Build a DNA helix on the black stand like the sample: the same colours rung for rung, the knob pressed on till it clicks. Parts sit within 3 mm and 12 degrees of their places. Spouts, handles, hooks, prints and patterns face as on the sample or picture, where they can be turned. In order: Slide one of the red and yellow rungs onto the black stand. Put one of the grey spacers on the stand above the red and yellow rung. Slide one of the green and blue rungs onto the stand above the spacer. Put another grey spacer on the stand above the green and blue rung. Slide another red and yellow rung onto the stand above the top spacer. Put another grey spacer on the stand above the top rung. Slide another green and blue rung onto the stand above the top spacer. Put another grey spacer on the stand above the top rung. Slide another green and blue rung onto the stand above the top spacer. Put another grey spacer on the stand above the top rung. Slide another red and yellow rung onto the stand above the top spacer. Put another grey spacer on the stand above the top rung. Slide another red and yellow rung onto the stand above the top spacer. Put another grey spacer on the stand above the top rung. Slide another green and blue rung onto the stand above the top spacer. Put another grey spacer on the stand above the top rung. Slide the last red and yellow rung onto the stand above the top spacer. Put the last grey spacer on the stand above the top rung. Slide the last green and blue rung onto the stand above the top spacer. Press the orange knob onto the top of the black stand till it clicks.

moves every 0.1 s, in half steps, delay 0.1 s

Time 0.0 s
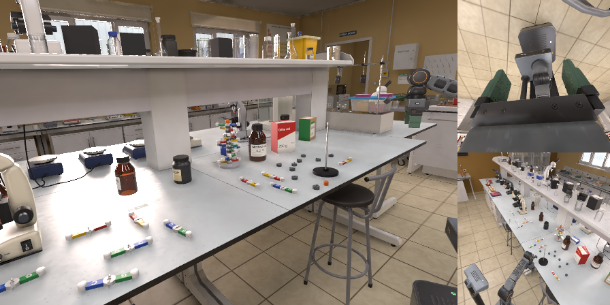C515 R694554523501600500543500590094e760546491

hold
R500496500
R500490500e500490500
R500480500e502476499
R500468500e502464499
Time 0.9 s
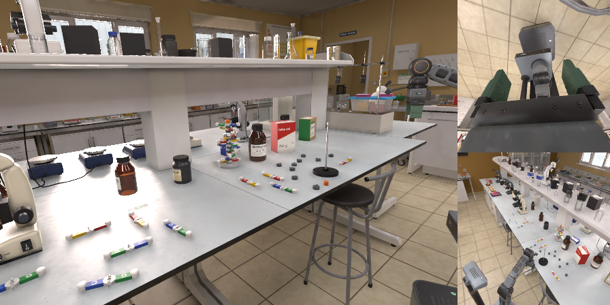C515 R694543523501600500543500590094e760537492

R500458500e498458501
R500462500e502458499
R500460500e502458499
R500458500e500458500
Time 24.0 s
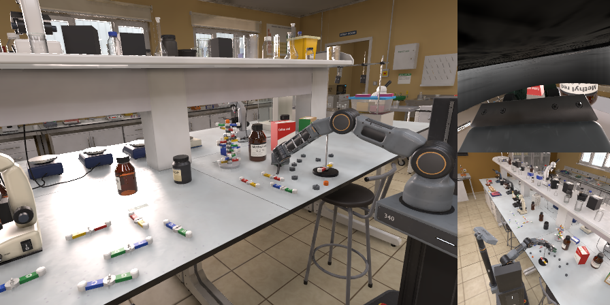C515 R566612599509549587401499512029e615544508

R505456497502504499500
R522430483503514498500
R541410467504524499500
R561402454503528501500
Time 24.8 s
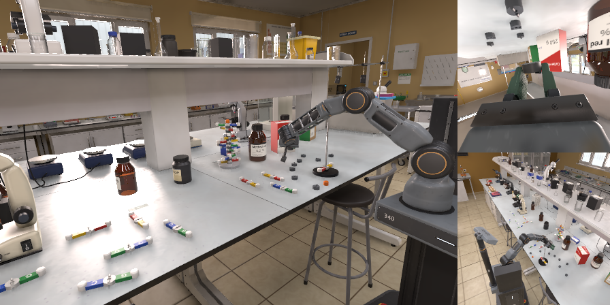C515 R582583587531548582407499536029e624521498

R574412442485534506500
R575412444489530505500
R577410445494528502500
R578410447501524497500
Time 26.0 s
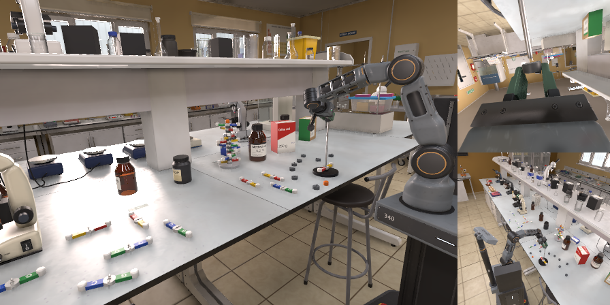C515 R619546560562549561430499572029e649498477

hold
hold
R500502500
R502504499
R500508500
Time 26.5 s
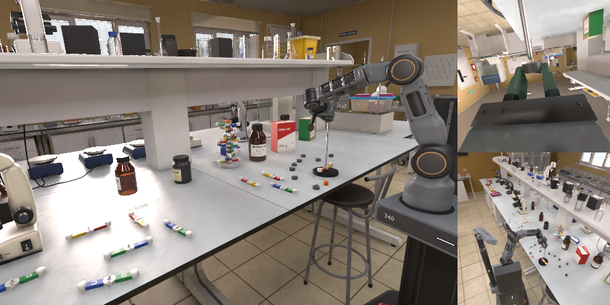C515 R619546560563549561431499572029e649498477

R500510500
R500512500
R500512500
R500510500
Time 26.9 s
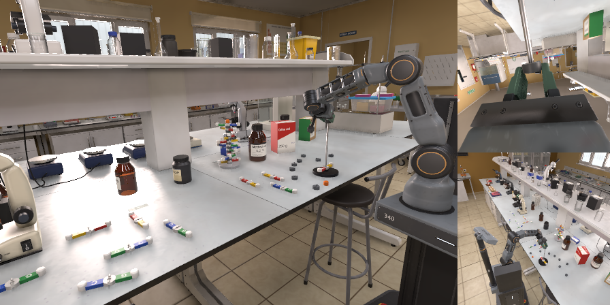C515 R619548560563549561431499572029e649498477

R500510500
R500508500
hold
hold
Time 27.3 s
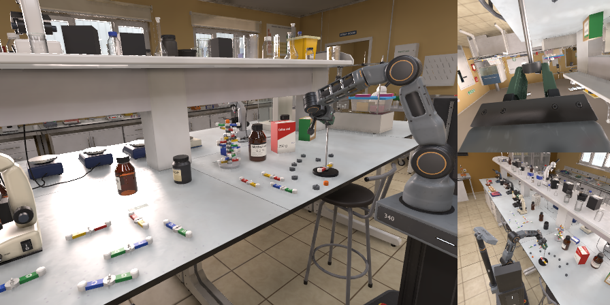C515 R619551560563549561431499572029e648498478

R500504500
R500520500
R500544500
R500574500
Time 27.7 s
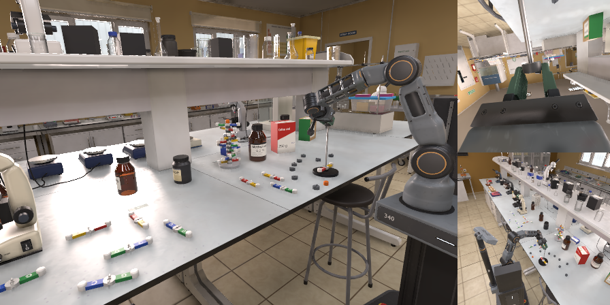C515 R619552560562549561431499572029e648498478

R500594500
R500604500
R500604500
R500604500
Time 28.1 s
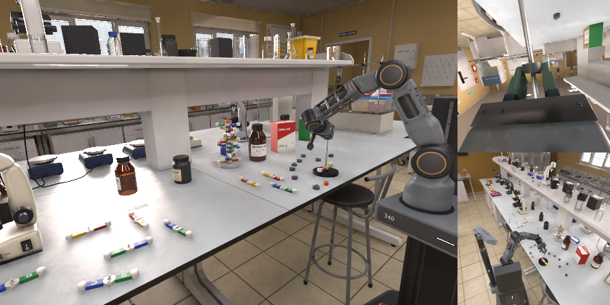C515 R619571561563549561431499572029e642502483

R499602498
R499596498
R500584500
R500562500
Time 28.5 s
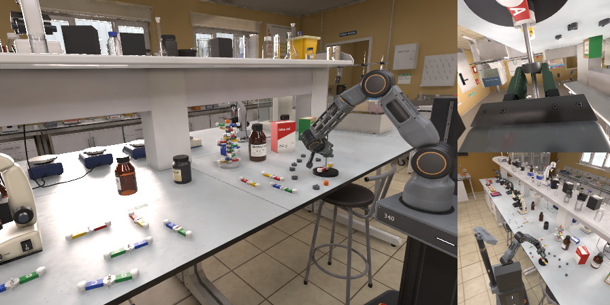C515 R619592561563549561431499572029e634509491

R500538500
R500520500
R500510500500502500516
R500504500
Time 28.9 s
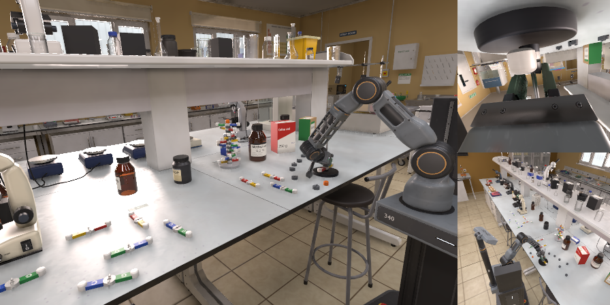C515 R619602561562549561431499572029e630514494

hold
hold
hold
hold
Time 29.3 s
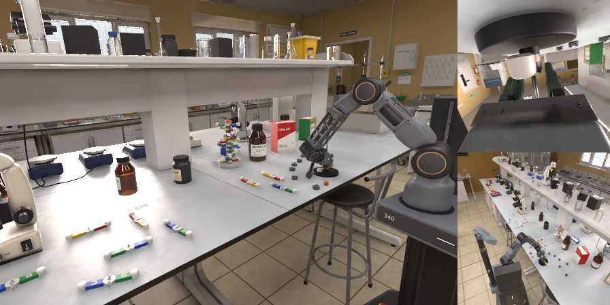C515 R619603561563549560431499573043e629514495

hold
hold
R488486486499500503495
R471472471496504505500
R444468446487508513500
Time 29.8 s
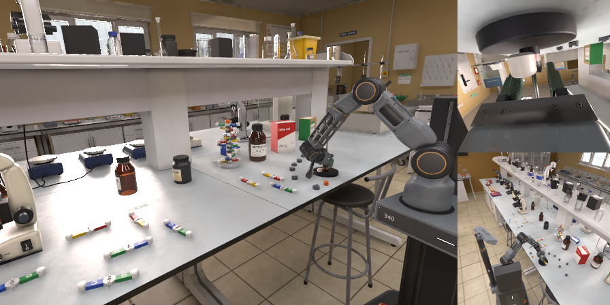C515 R618602560563549560431499573045e629514494

R422474425480512523500
R408482410478514527500
R401490405479514526500
R398494403479514526500
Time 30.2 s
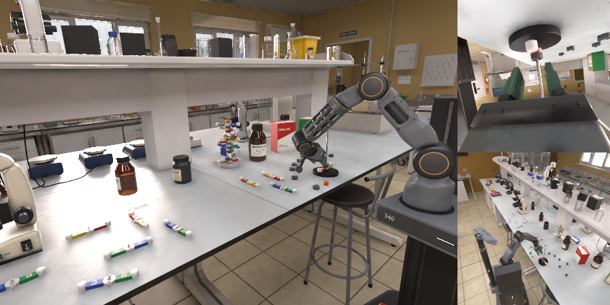C515 R603596545559565549437499578040e629510486

R396498401479514526500
R398498403480514528500
R398498403481514530500
R398498403480514531500
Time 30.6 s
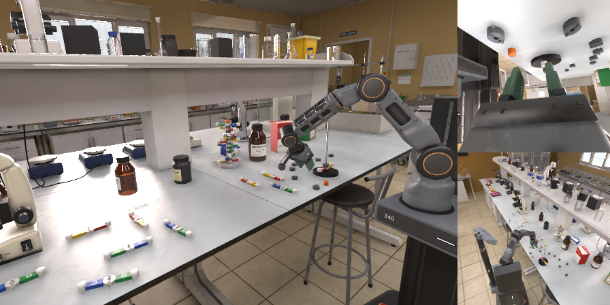C515 R582595524549581533445499584040e624511479

R395500402480516531500
R394498405481516532500
R396498404484516533500
R395496402485516535500
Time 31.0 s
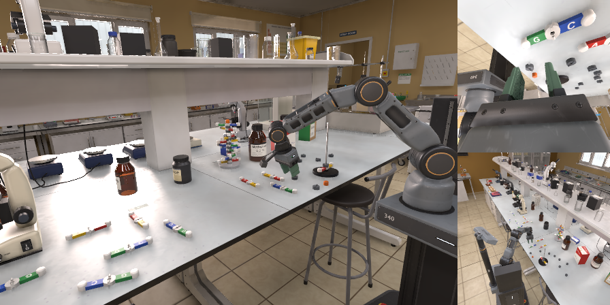C515 R560595503532594516455500589040e618514474

R393498403485514535500
R391496405485514535500
R394496405486514533500
R393496403489514534500
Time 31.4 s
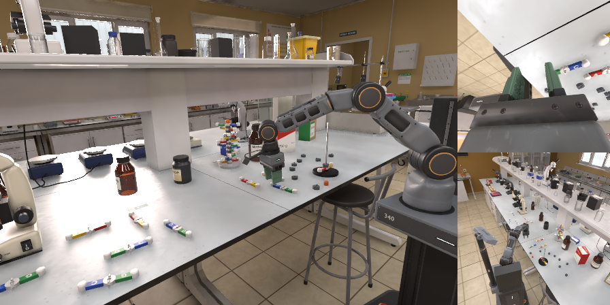C515 R538594482509600504464500593040e612518468

R391496405489514534500
R394494408489514534500
R396494411489516534500
R406494419492514534500
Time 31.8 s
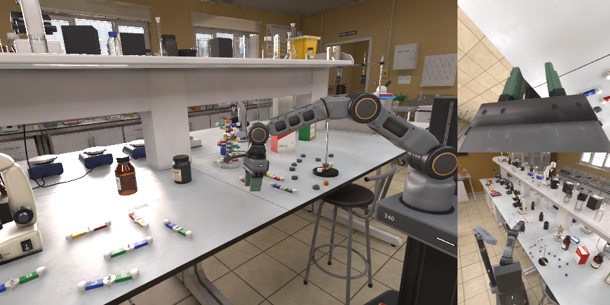C515 R515593462485599496474500597040e605527462

R419496431494514533500
R445496455495512528500
R469498475496508519500
R487498492498504511500
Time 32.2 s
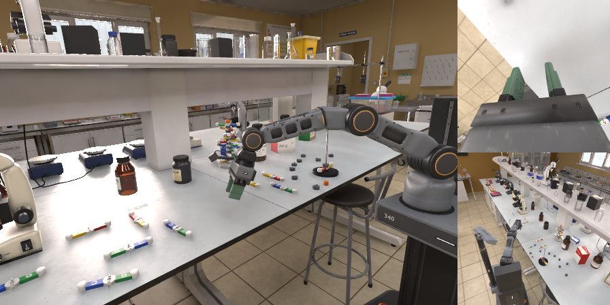C515 R499592447463593493483500599040e601534456

hold
hold
hold
hold
hold
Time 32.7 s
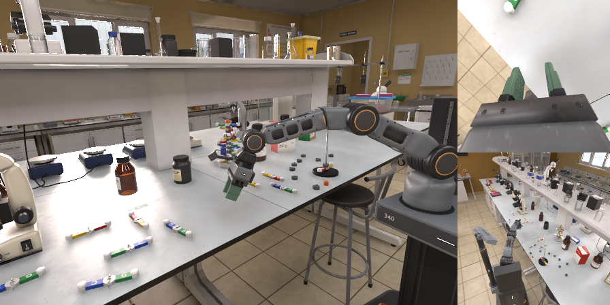C515 R497591446459591493485501599040e601533455

R498502501
hold
hold
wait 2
B506500501
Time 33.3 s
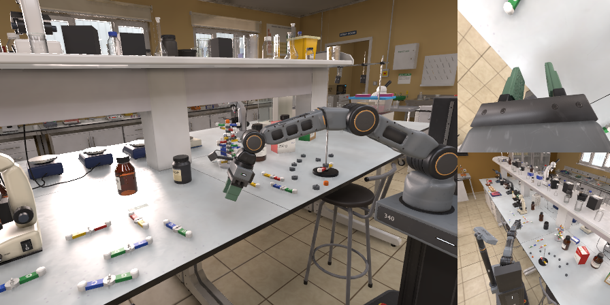C515 R497592446459591493485501599040e601534455

B516500503
B528500506
B538500509
B548501512
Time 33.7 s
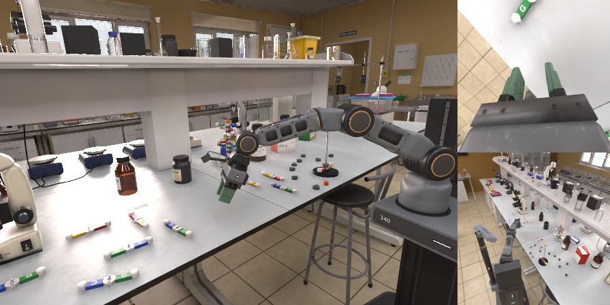C515 R490592441459591493484501599040e595534452

B555501513
B562501513
B565501512
B567501514
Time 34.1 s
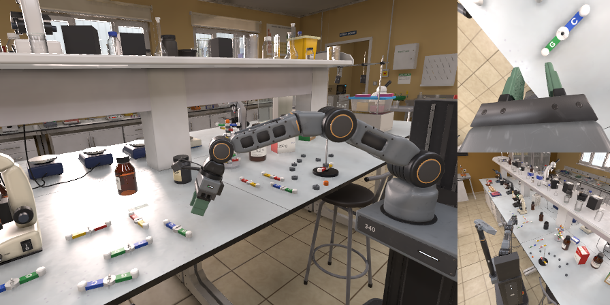C515 R469592422459591491480501598040e576534438

B567501514
B564501513
B560501513
B553501511
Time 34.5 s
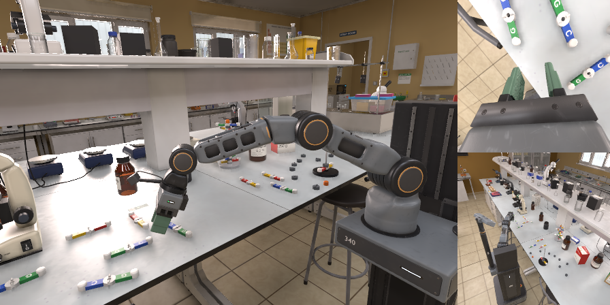C515 R447592400460591490476501597040e552534420

B544500509
B536500507
B525500506
B514500504
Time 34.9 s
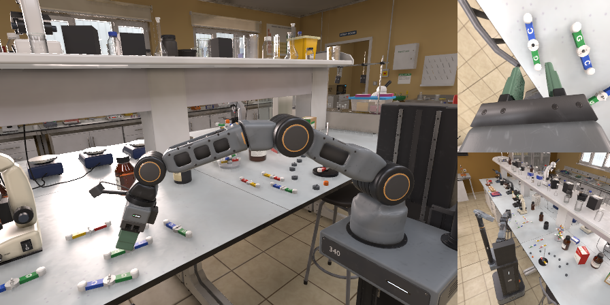C515 R432592385460591489474500596040e536534407

hold
hold
hold
hold
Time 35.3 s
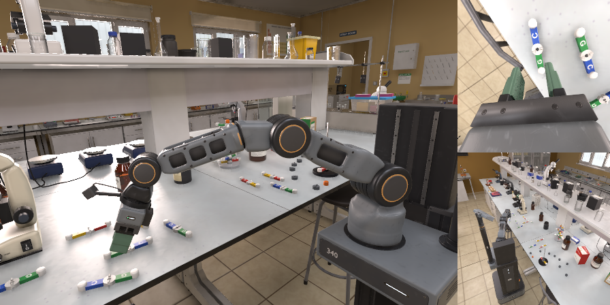C515 R431592383460591488473501596040e533534405

R495516503500498500500
R489534506500496500500
R483554506500496500500
R481562507500496500500
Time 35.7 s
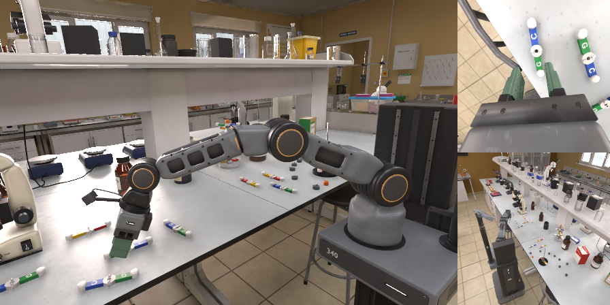C515 R429596384460591488471501596040e532536405

R488552506
R496536505500498500500
R499516503
R500506500
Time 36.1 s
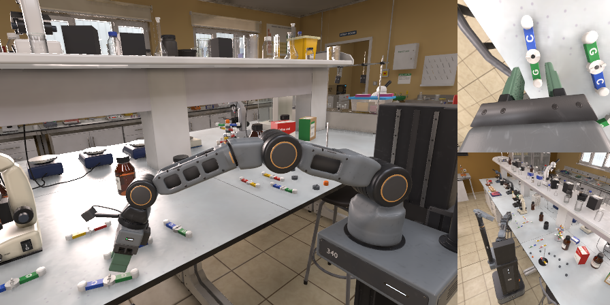C515 R427606385461591487470501595040e529543406

hold
hold
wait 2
R500498500
hold
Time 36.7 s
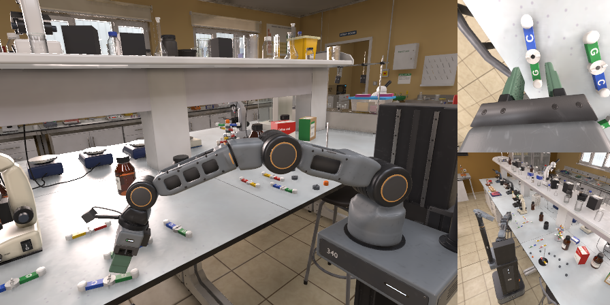C515 R427607385461591487470501595040e528544406

hold
hold
R500514500
R499528498
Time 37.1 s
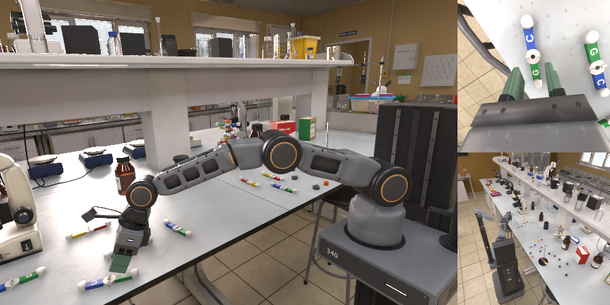C515 R427607385461591487470501595040e528544406

R499534498
R500530500
R500524500
R500516500500500500460
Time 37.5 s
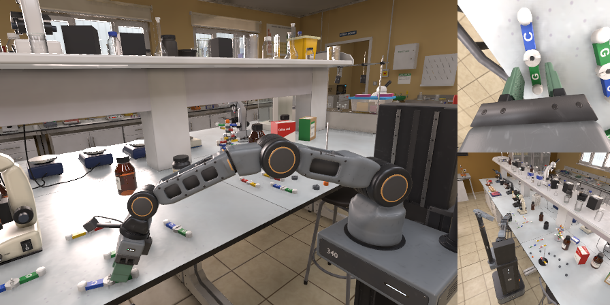C515 R427613385461591487470501595040e527546405

R500508500
hold
hold
hold
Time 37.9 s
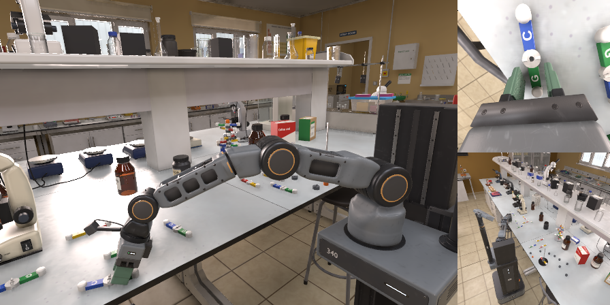C515 R427615385461591487470501595033e527547405

hold
hold
hold
R500496500
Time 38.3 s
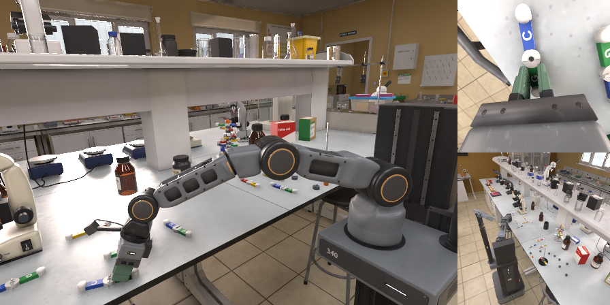C515 R427615385461591487470501595017e527547405

R503478501500504500500
R508458507500510500500
R528442524500522500500
R549436542500534500500
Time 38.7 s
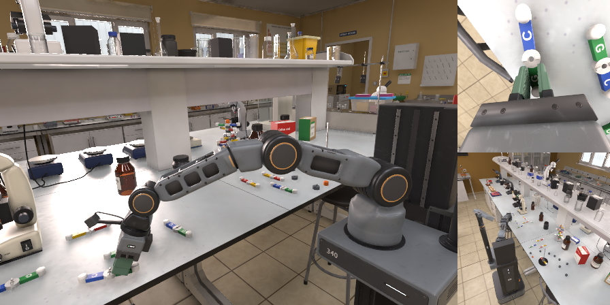C515 R428609386460591489475501597017e528544405

R567438555500538500500
R580444562502538499500
R588446570502540499500
R591446572499540498500
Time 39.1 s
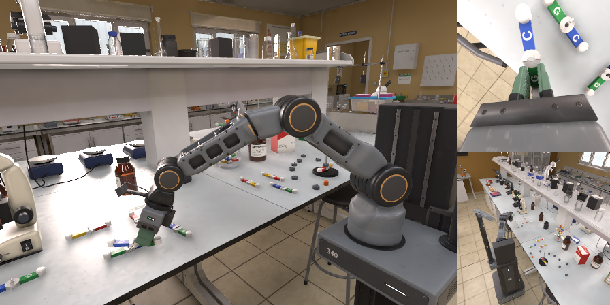C515 R443596398458591501502500600017e540522409

R595446575499540498500
R595448575501540497500
R596448577502542499500
R597448578502544499500
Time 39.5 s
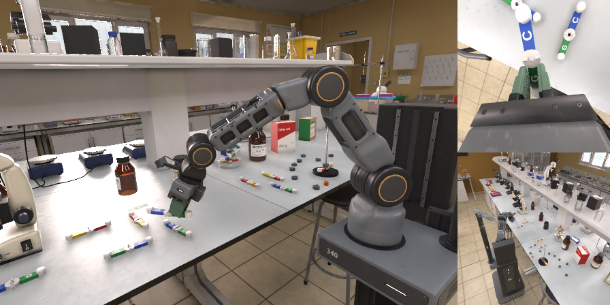C515 R463585414460591513532500595017e557506413

R596448577501544497500
R598448576499544498500
R598448576499544498500
R599446577501546497500
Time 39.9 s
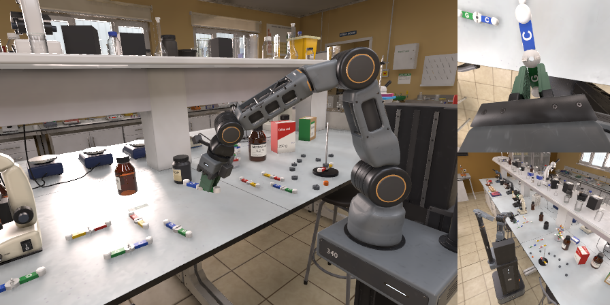C515 R484574431466591525560501580017e577497417

R597446578502546499500
R598448576502544499500
R600446576501544497500
R600446576501544497500
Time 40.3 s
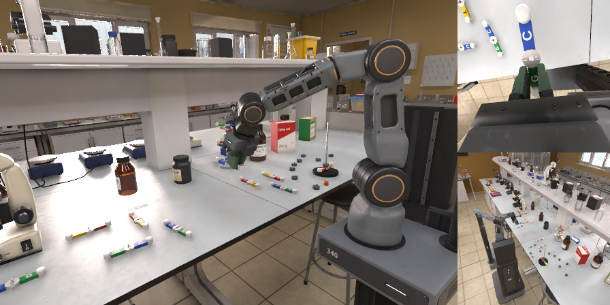C515 R505563447476591535583501556017e595493418

R599444577499542498500
R599444577502542499500
R598446576502542499500
R598448573501544497500
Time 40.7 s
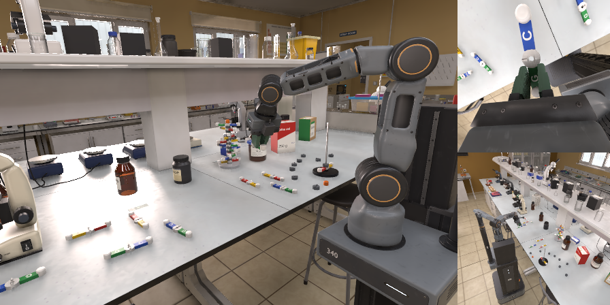C515 R526551463487591540596501528017e609493414

R588452565499542498500
R573458554499540498500
R549472538501532497500
R527484522502524499500
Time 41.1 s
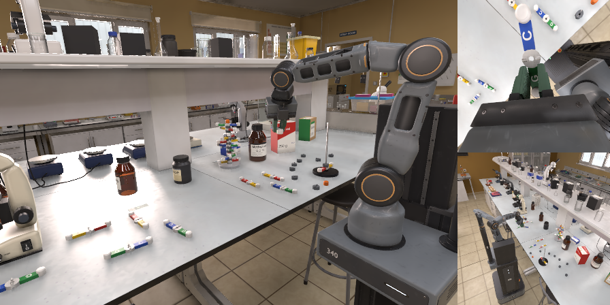C515 R543542476500591541600500499017e614494409

R511494508502514499500
R504496503
hold
hold
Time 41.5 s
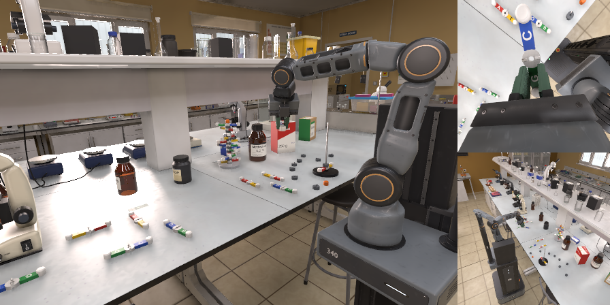C515 R546540477504591542600500491017e613494408

hold
B494500499
B484500496
B472500493
B462500490
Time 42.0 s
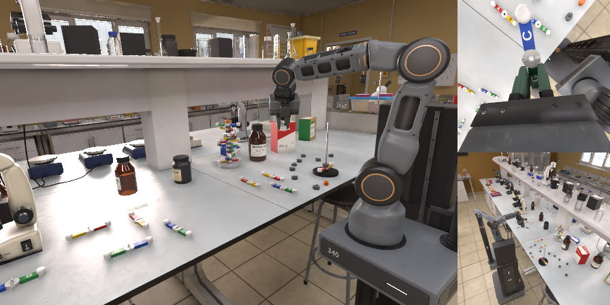C515 R548540479505590542600499490017e616494410

B452501488
B445501486
R501500502 B438501486
B435501487
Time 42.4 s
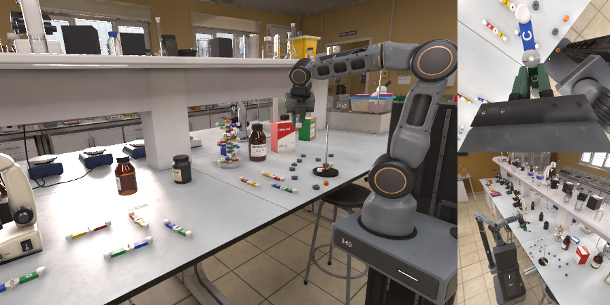C515 R566540492506591542599500487017e631494420

B433501486
B433501486
B436501487
B441501487
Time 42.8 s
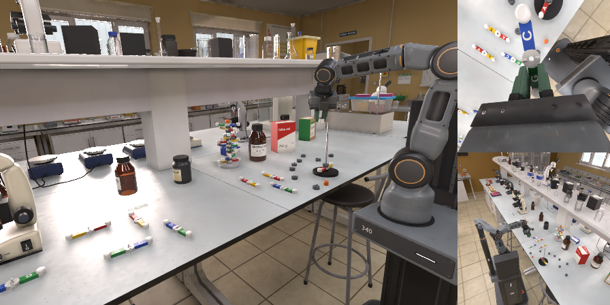C515 R593540509507591542599500483017e655494435

B446501489
B456500491
B466500494
B476500495
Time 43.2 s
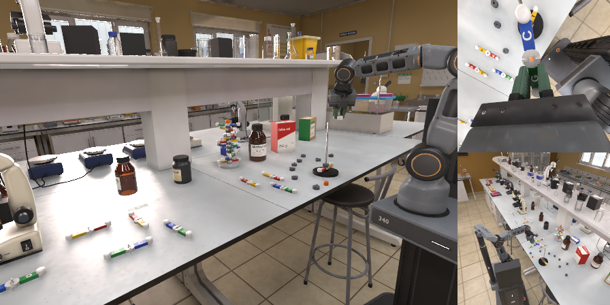C515 R616540522509591541598500480017e675494446

B487500496
hold
hold
hold
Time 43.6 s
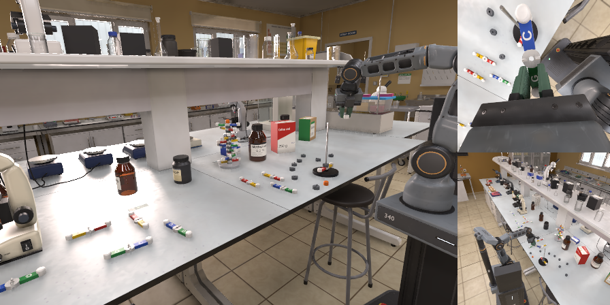C515 R622540526509591541598500479017e680494449

hold
hold
R499500503
R496502519
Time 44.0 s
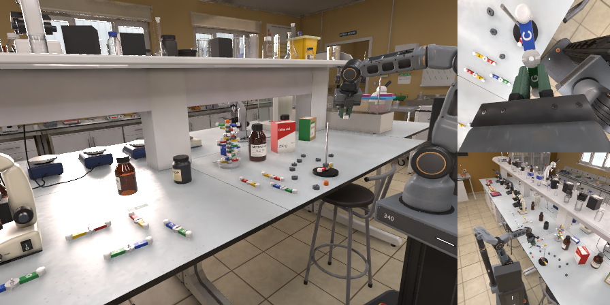C515 R622540526509591541598500479017e680494449

R491506543
R484514576
R481518600
R481520603500498500500
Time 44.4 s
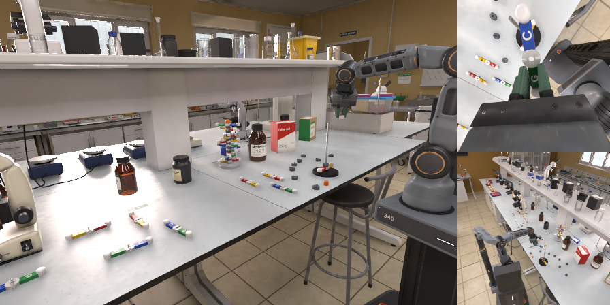C515 R620542534509591541598500479017e674493454

R484522586
R491526550
R496528519
R498518504
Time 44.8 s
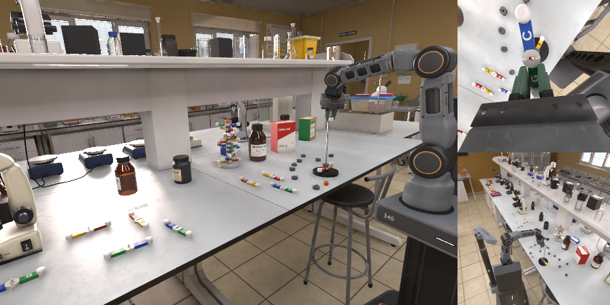C515 R616547552509591540598499479017e664493466

hold
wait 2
R500500500
R500502500
R500506500
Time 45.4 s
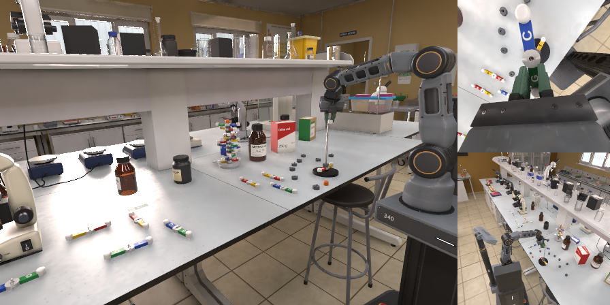C515 R616549553509591541598500480017e664493466

R500510500
R500510500
R500510500
R500510500
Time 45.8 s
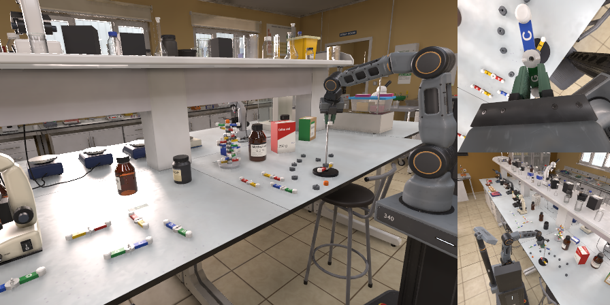C515 R616551553509591541598500480017e663493467

R500510500
R500508500
hold
hold
